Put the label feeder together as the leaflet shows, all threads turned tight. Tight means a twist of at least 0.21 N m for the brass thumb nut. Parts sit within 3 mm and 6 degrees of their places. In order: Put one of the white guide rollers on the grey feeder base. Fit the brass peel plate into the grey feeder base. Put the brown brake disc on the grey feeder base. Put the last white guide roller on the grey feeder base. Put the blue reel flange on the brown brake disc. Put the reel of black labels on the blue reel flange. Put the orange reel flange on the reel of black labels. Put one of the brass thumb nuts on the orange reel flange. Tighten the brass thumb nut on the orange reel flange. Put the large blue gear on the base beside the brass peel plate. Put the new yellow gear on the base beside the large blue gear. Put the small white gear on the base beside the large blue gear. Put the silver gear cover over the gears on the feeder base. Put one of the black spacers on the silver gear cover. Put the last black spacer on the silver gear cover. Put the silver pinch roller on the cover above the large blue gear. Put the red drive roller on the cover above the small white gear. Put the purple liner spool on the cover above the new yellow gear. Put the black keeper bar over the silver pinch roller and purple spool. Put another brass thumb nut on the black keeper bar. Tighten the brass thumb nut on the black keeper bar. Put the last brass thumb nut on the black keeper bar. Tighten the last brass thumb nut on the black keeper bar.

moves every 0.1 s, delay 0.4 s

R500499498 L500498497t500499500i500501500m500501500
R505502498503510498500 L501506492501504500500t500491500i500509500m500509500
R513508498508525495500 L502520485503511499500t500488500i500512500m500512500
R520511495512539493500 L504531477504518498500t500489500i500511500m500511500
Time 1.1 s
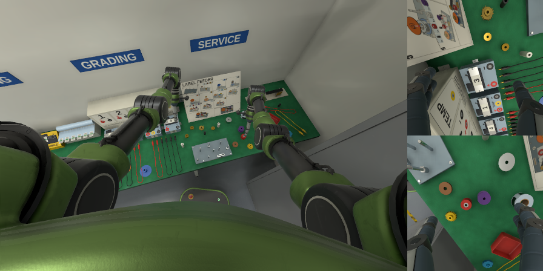C565 R576714368500600500511500599126t500425646i512574647m488574647e569628305 L465703391500600500489500401126t500575645i512426647m488426647e459614328

R523510490513547493500 L504535472505521498500t500489500i500511500m500511500
R522506484511549495500 L504534468505522498500t500489500i500511500m500511500
R518503479508550498500 L502532464505522498500t500489500i500511500m500511500
R513500475506550501500 L500529462504523499500t500489500i500511500m500511500
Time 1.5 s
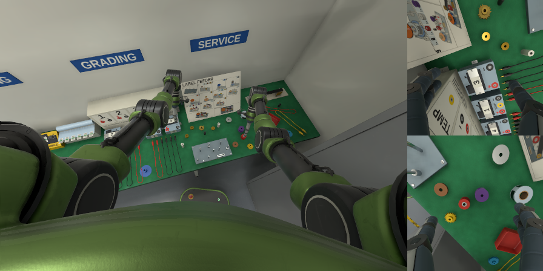C565 R580716368506600506534492594126t500425646i512574647m488574647e571632298 L466709387501600502479502402110t500564646i512437647m488437647e460621322

R508496471504551503500 L499526460503523500500t500489500i500511500m500511500
R503492467502551506500 L497523458502523500500t500489500i500511500m500511500
R498488464500550509500 L496520455501523501500t500489500i500512500m500512500
R492484463499547512500 L494516452501523501500t500489500i500512500m500512500
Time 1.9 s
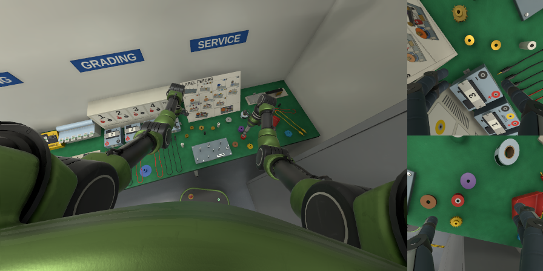C565 R586718363515598511580481557126t500425646i512574647m488574647e572643284 L466721377505600507453508412085t500551646i512450647m488450647e460636307

R488482463498544514500 L493512450500523502500t500488500i500512500m500512500
R488484471498533512500 L491508448500522502500t500488500i500512500m500512500
R492490483498519508500 L489504448499522503500t500493498i500506499m500506499
L487501446498522503500t500496500i500504500m500504500
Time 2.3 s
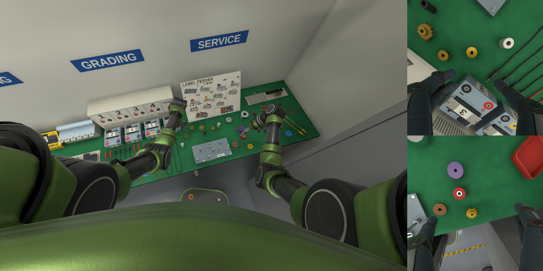C565 R586715351511599504599489500126t500425646i512574647m488574647e571650267 L465728362506600507430509429058t500538646i512463647m488463647e459647288

L485497446498522504500t500493499i500505499m500505499
L484493446497521504500t500487497i500510498m500510498
L484490449497520504500t500497499i500503499m500503499
L487490460498515504500t500504501i500498501m500498501
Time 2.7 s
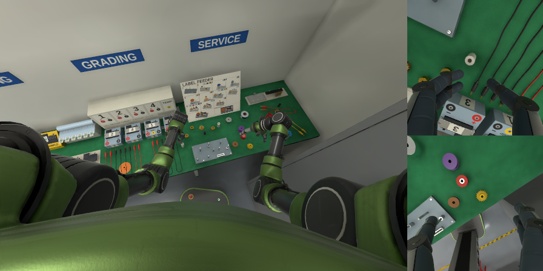C565 R583710344500600500596500471126t500425646i512574647m488574647e569653259 L462730344505600504414506450038t500528645i512473646m488473646e456653269

L492494477
L497498492500503501500i500497501m500497501
hold
hold
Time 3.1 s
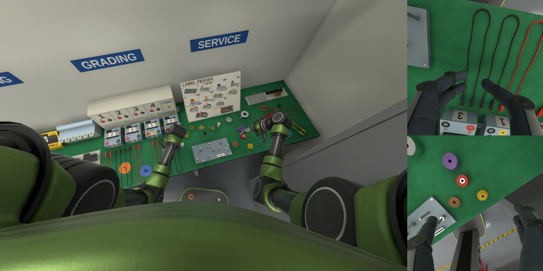C565 R583711344500600500596500471126t500425646i512574647m488574647e569652259 L456728327501600500404501472027t500522644i512478646m488478646e451655249

hold
B502497503
B509490511
L500499499 B518480522
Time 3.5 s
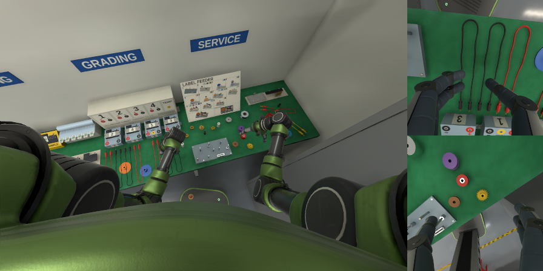C565 R583711344500600500596500471126t500425646i512574647m488574647e569652259 L455727325500600500403500475034t500526646i512475647m488475647e451655247

B526470533
B533462542
B539457548
B543453552
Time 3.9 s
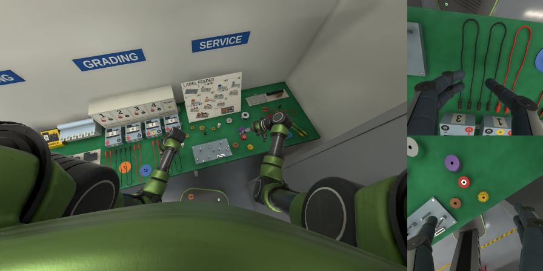C565 R584710346500600500596500471126t500425646i512574647m488574647e570653259 L456727326501600501403501475034t500526646i512475647m488475647e452655249

B544452554
B544453554
B541456551
B536461545
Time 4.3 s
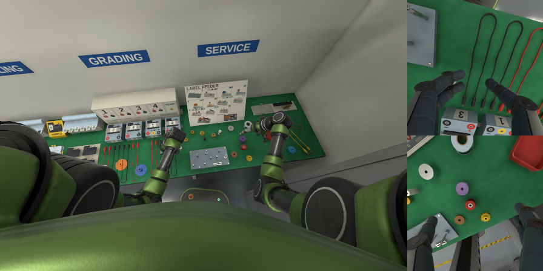C565 R583711345500600500596500471126t500425646i512574647m488574647e569652259 L455727325500600500403500475034t500526646i512475647m488475647e450655248

B529468537
B521477527
B512486516
hold
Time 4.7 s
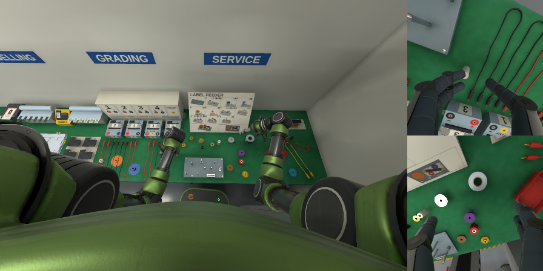C565 R583711344500600500596500471126t500425646i512574647m488574647e568652258 L454727324500600500403500475034t500526646i512475647m488475647e450654246

hold
hold
hold
hold
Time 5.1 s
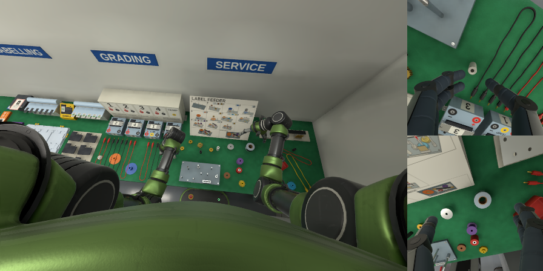C565 R582711343500600500596500471126t500425646i512574647m488574647e567653257 L454727324500600500403500475034t500526646i512475647m488475647e449654245

hold
hold
hold
hold
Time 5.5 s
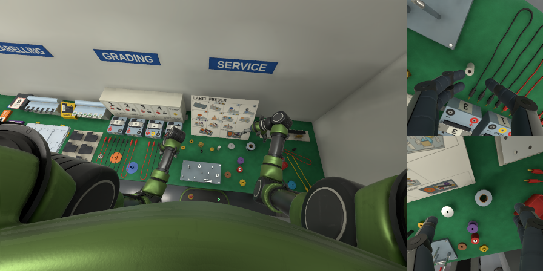C565 R584710345500600500596500471126t500425646i512574647m488574647e570652259 L456727325500600500403500475034t500526646i512475647m488475647e451655248

hold
hold
hold
L504509500
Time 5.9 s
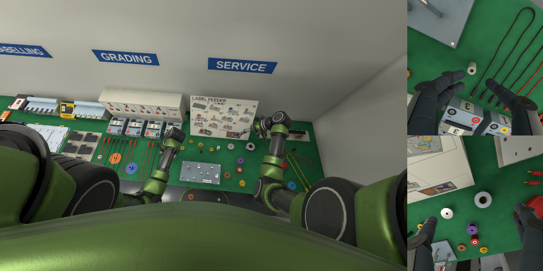C565 R583711344500600500596500471126t500425646i512574647m488574647e569652258 L455727325500600500403500475034t500526646i512475647m488475647e450655247

L507520499500501500500
L507531499
L503536499
L501531499500500500500
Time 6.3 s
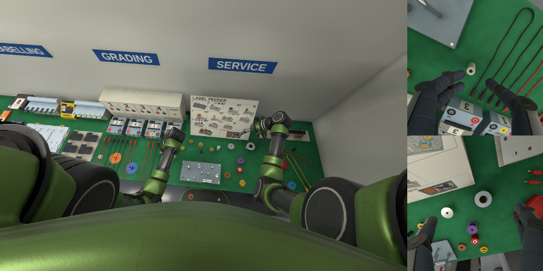C565 R583711344500600500596500471126t500425646i512574647m488574647e569652259 L455728325500600500403500475034t500526646i512475647m488475647e451655247

L500522499
L500512499
hold
hold
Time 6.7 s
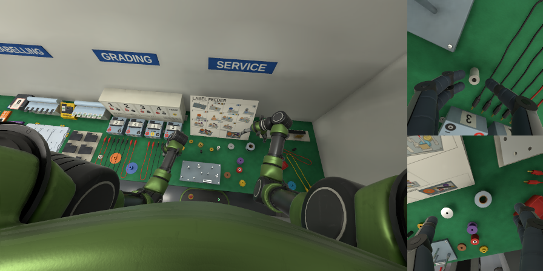C565 R583711344500600500596500471126t500425646i512574647m488574647e569652259 L457740325500600500403500475034t500526646i512475647m488475647e452655251

hold
hold
hold
L499499498
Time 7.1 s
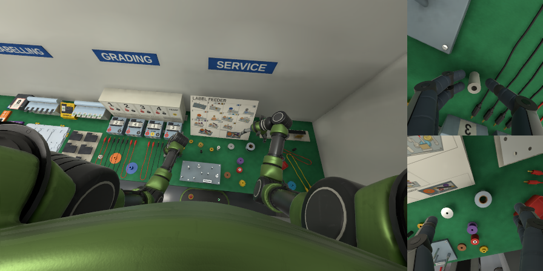C565 R583711344500600500596500471126t500425646i512574647m488574647e569652259 L457742325500600500403500475034t500526646i512475647m488475647e452655252

hold
hold
L500499499
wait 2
Lt500495500i500505500m500505500
hold
Lt500495500i500505500m500505500
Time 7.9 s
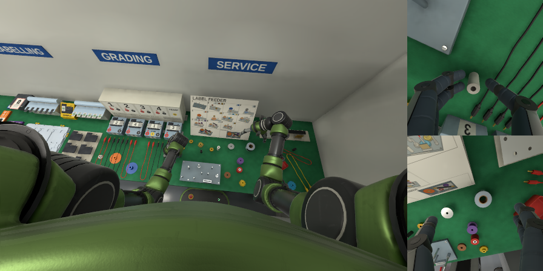C565 R583711344500600500596500471126t500425646i512574647m488574647e569652259 L457742324500600500403500475034t500526646i512475647m488475647e452655251

Lt500495500i500505500m500505500
Lt500495500i500505500m500505500
Lt500495500i500505500m500505500
Lt500495500i500505500m500505500
Lt500495500i500505500m500505500
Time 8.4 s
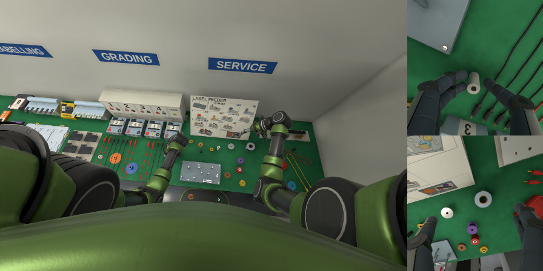C565 R583711344500600500596500471126t500425646i512574647m488574647e569652259 L457742324500600500403500475023t500521646i512481647m488481647e452655251

Lt500499500i500505500m500501500
Li500506500
Lt500496499i500502499m500504499
Lt500491497i500503498m500507498
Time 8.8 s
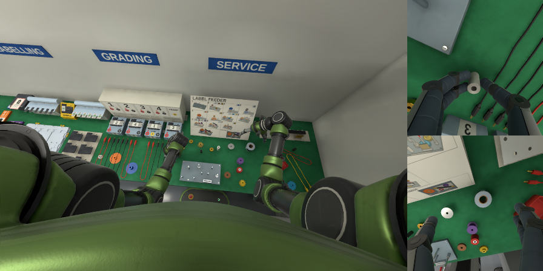C565 R583711344500600500596500471126t500425646i512574647m488574647e569652259 L457742324500600500403500475014t500516646i512486647m488485647e452655251

Lt500489496i500504497m500508497
Lt500491496
L500491499t500492497i500506498m500508497
L501476497500501500500
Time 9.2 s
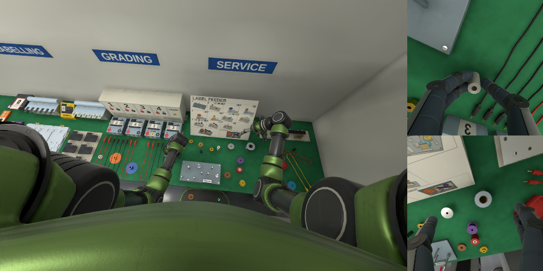C565 R583711344500600500596500471126t500425646i512574647m488574647e569652259 L457742325500600500403500475012t500516646i512488647m488486647e452655251

L503461491500504500500t500492497m500509497
L507453481500509500500
L512457470500514500500t500491496i500507497m500510496
L516467461500518500500t500490496i500508497m500511496
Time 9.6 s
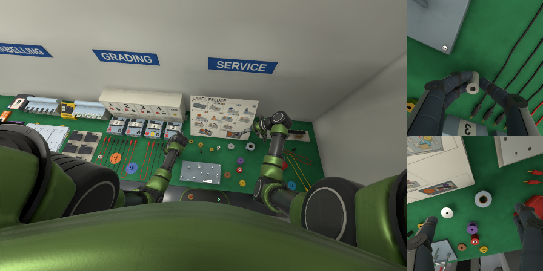C565 R583711344500600500596500471126t500425646i512574647m488574647e569652259 L457741324500600500403500475010t500513645i512488646m488485647e451655250

L518480456500520500500
L518491455500521500500
L518498455499521500500t500490496
L519502456499521499500
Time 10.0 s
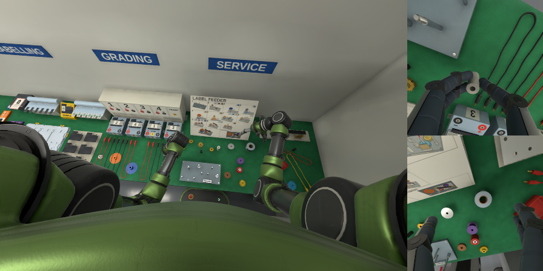C565 R583711344500600500596500471126t500425646i512574647m488574647e569652259 L461725316500600500401500490009t500513645i512488646m488486647e447654239

L518505458499520499500
L516510463500518499500
L511511473500513499500
L506508485
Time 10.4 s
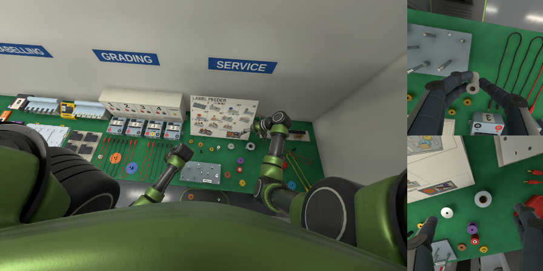C565 R583711345500600500596500471126t500425646i512574647m488574647e569652259 L466722303499600500401499512009t500513645i512488646m488486647e435650229

hold
hold
hold
hold
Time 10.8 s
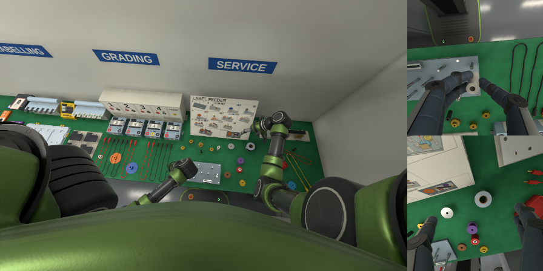C565 R583711345500600500596500471126t500425646i512574647m488574647e569652259 L472726291500600500405500532009t500513645i512488646m488486647e426648229

L499502499
L499504499
L498506499
L499506499
L499506499
